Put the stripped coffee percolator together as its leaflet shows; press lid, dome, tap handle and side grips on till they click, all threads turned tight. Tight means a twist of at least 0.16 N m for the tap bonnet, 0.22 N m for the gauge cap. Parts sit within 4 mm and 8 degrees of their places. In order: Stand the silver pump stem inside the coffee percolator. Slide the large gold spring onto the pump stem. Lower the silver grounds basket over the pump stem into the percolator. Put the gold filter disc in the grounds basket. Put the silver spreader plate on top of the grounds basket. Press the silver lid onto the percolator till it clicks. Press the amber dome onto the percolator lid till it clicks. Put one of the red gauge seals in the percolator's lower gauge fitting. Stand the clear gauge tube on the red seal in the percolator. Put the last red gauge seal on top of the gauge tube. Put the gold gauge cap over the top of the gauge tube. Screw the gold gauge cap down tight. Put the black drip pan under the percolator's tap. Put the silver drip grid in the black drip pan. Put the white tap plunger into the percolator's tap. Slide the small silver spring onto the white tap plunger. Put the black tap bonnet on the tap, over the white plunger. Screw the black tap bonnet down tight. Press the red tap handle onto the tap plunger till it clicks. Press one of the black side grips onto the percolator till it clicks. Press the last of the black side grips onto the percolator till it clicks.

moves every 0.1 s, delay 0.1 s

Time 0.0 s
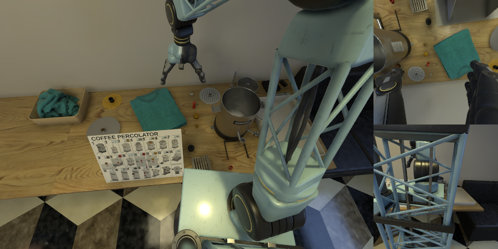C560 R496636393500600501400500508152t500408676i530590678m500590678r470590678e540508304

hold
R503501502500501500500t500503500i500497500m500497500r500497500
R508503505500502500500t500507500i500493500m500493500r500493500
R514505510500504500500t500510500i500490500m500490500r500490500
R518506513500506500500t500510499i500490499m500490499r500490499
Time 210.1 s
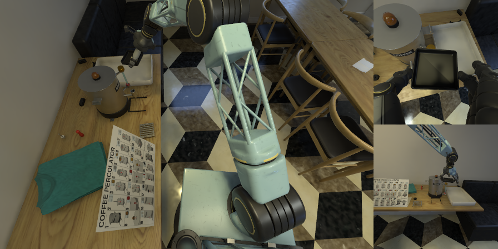C560 R426654454444582513518497598104t500435676i530594677m500562679r470596676e518551354

R508511498500499500500
R516523497500498500500
R526538495500497500500
R531546494500495501500
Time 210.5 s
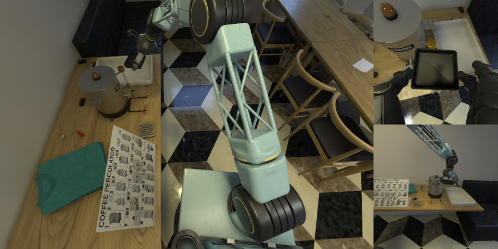C560 R429659454444582512517497599104t500435676i530594677m500562679r470596676e520552355

R532552490500493501500
R530555487500492500500
R522556481500492500500
R514557476500492500500
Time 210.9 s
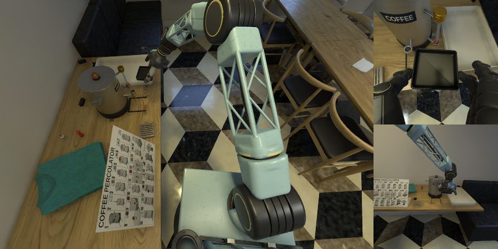C560 R442682449443582507506496600104t500435676i530594677m500562679r470596676e529558362

R505556471499492500500
R499554468500493500500
R494553466500494500500
R492549468500495500500
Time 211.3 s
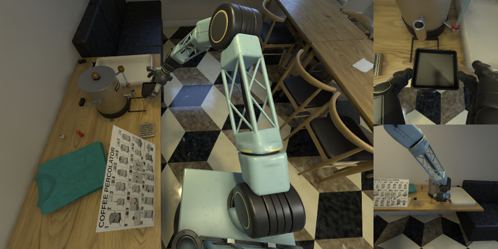C560 R444705437442582501496496600104t500435676i530594677m500562679r470596676e535568369

R486538477500496500500
R482525488
R486511496
hold
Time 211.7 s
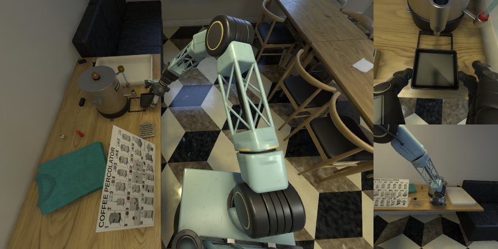C560 R438719429442582498491496600104t500435676i530594677m500562679r470596676e533577373

hold
hold
R489501498
R477502497500500499500
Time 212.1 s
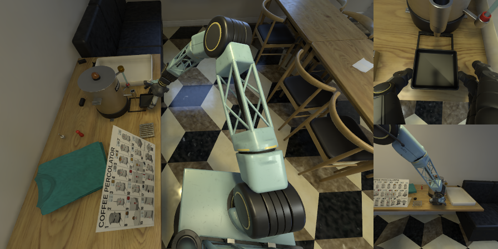C560 R437719429442582498491496600104t500435676i530594677m500562679r470596676e532578373

R466503495
R463502496500501499500
R468502495500501499500
R476502497
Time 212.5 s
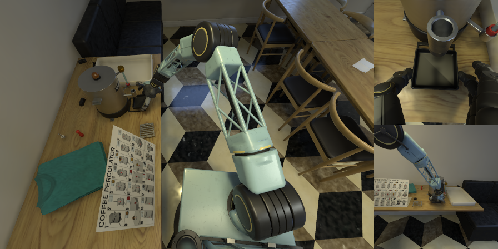C560 R426720428443582498492497600104t500435676i530594677m500562679r470596676e522581372

R487504498
R496506500
R500508500
R500508500t500509500m500486500
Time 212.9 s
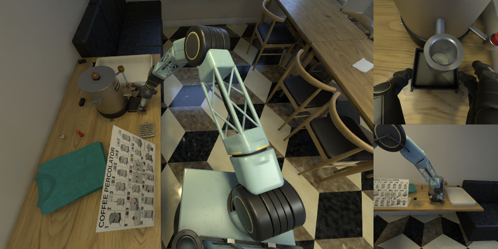C560 R419723427444583498492497600104t500435676i530594677m500562679r470596676e516583371

R500505500t500503500m500495500
Rt500499500m500501500
hold
Rt500499500
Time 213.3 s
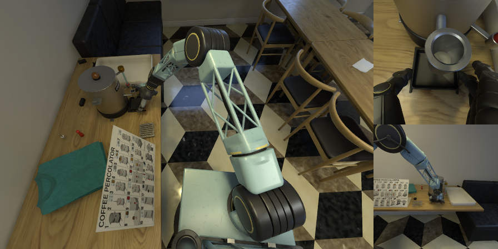C560 R419724427444583500492495600107t500433676i530594677m500564678r470597676e516584371

hold
hold
Rt500499501i500502499m500501501r500501500
Rt500492502i500510495m500508501r500506497
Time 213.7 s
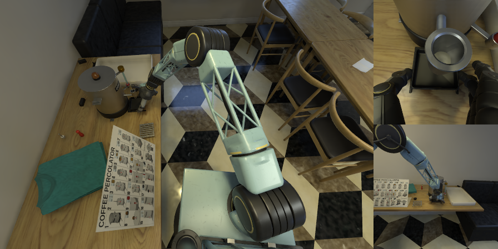C560 R419724427444583500492495600108t500433676i530594677m500564678r470597676e516584371

Rt500487502i500517491m500517501r500518489
Rt500482501i500522486m500522500r500517489
Rt500482499i500520486m500518499
Rt500487498m500509498r500514489
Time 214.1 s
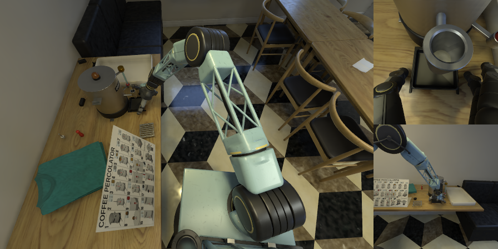C560 R419724427444583499492496600145t500417678i530613666m500585679r470613666e516585371

Ri500508493
hold
Rm500501500
R505493500
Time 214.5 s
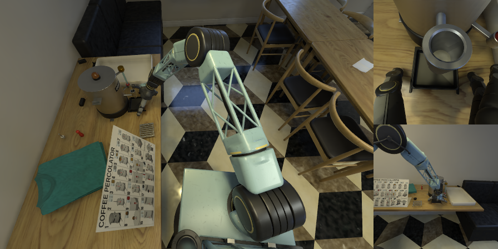C560 R419724427444583499492496600152t500407676i530624658m500590678r470624658e516585371

R513483501e506482495
R529476502t500504500m500495500e519474496
R547478502t500507500m500492500
R562486501500499500500t500510500m500490500
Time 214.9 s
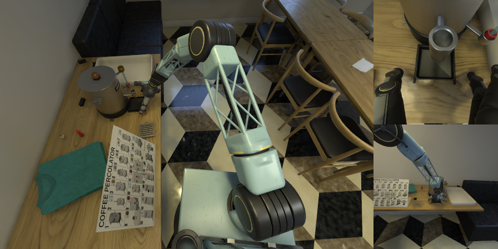C560 R424719427444583499492496600152t500408676i530624657m500590678r470624657e520579370

R568494499499498501500t500510500m500490500
R562497487499497501500t500510500m500490500
R550498470499496501500t500508500m500489500
R527496452499496501500t500507499m500490499
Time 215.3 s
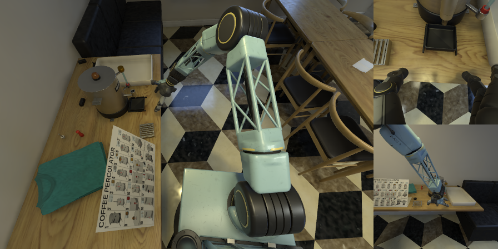C560 R452715424443582498490496599129t500422677i530624657m500574679r470624657e540571371

R501497441499496501500t500506499m500496499
R482497436499497501500t500506500m500497500
R475497434499497501500t500498500i500499501m500495500
R475496436499497500500t500502501i500496504m500488501r500495504
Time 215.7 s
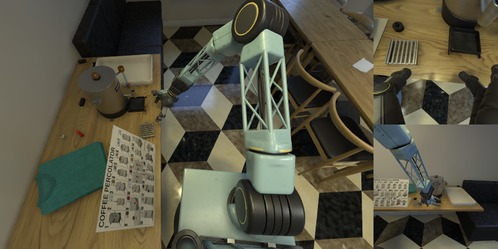C560 R453714404442581495486496599116t500428676i530624657m500568678r470624657e551565369

R475496438499497500500t500500499i500501500m500500501r500501500
R478501447t500505500i500501499m500504500
R486509463
R493511481500499501500i500502498
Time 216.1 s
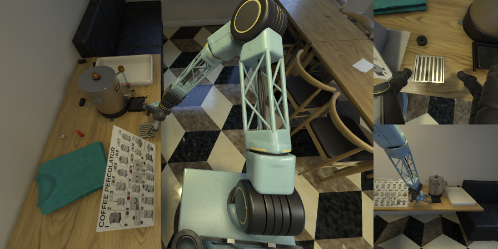C560 R443714378442581493483496598112t500429676i530623659m500565679r470624657e550564368

R497507493t500501500i500504496
hold
hold
hold
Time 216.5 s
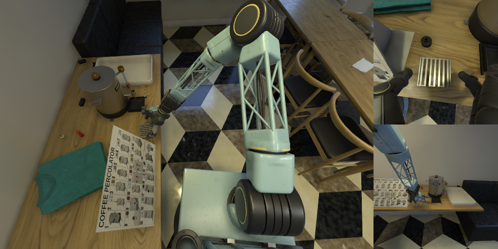C560 R442716374442581493482496598112t500431676i530622659m500567678r470624657e551568370

R499510501i500503497
R499520502t500501500m500499500
R499525501t500505500m500495500
R500521500500501500500i500503497
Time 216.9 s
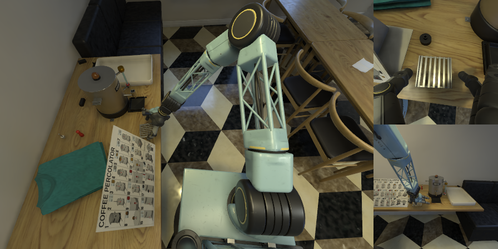C560 R441721375442581492482496598111t500431676i530621660m500566678r470624657e551571372

R500512499m500496500
Rm500498500
R500502501t500503500m500497500
Rt500507500m500495500
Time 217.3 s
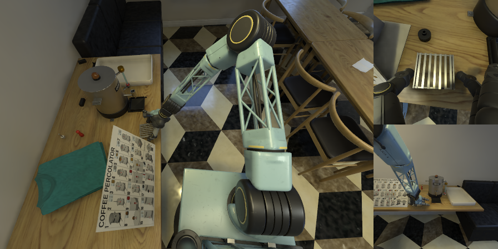C560 R441725375442581492483497598104t500435676i530621661m500562678r470624657e551577375

Rt500510500m500495500
Rm500495500
R500501501501500500500t500504500m500495500
Rt500500501
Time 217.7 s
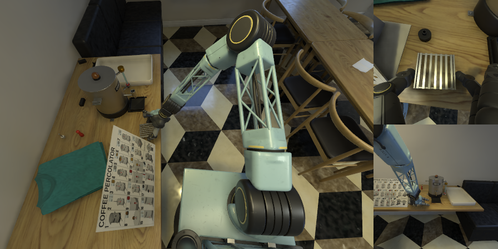C560 R441726375442581492483497598095t500439676i530621661m500558678r470624657e551577375

Rt500505501i500501499m500489500r500495504
Rt500510500i500497502m500482499r500493506
Rt500512500i500493505m500482499r500493506
Rt500515499i500493505m500480498r500492506
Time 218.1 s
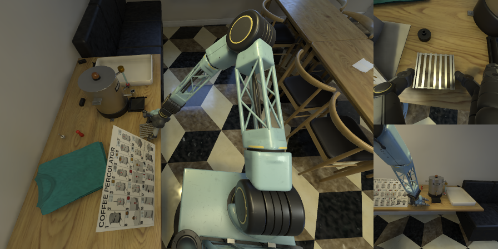C560 R441726375442581492483497598093t500438676i530616664m500555678r470620661e551577375

Ri500496503r500492506
Ri500499500r500492505
Rt500514500i500501499r500492505
R500499500r500492505
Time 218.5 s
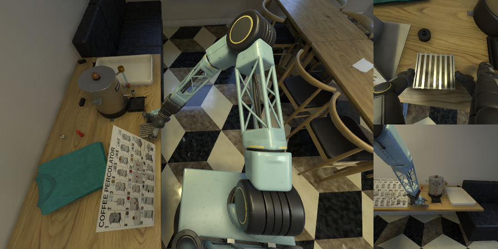C560 R441726375442581492483497598092t500439676i530606672m500555678r470612666e551577375

R500487501i500503498r500492505
R500476505r500492505
R499474524500501500500r500492505
R498481546500502500500r500491504
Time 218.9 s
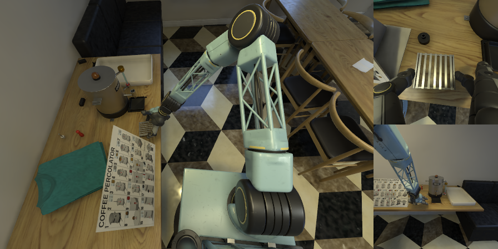C560 R441719376441581493483496598092t500439676i530604673m500555678r470604671e551572373

R496488562500503500500r500492504e477487492
R497492566500503500500e475496496
R496493566500503500500e477503499
R497495566500503500500e480509502
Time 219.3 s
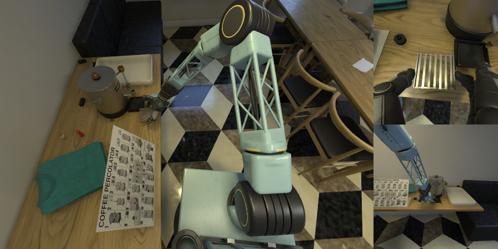C560 R440715401441581495486497599092t500439676i530604673m500555678r470596676e543567370

R497495565500503500500
R495496560501503500500
R488502541501503500500
R482509520
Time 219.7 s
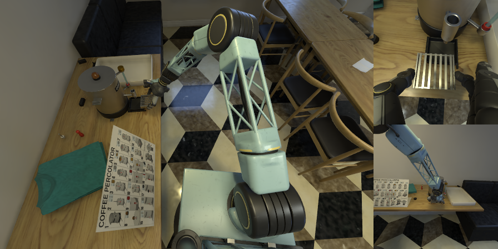C560 R439713424441581496489497599092t500439676i530604673m500555678r470595676e534572371

R486508506
R494503501
hold
hold
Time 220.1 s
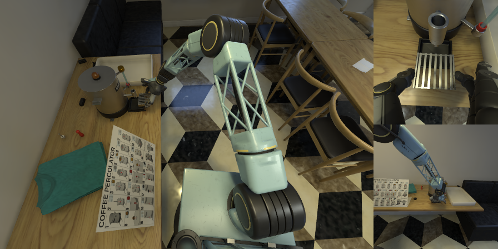C560 R434715429441581497491497600092t500439676i530604673m500555678r470595676e529577372

R500500499
hold
hold
R500500499
